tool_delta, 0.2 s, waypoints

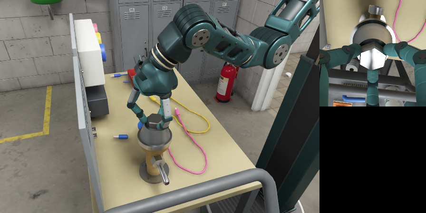R -2 376 452, 0 100 0, 100 0 -3, 38, tips 0 -27 152, 24 14 152, -24 14 151. Camera 583, 2 60 80, 100 -3 0

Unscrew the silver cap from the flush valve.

R500500499500500467486t500503499i495497499m505497499
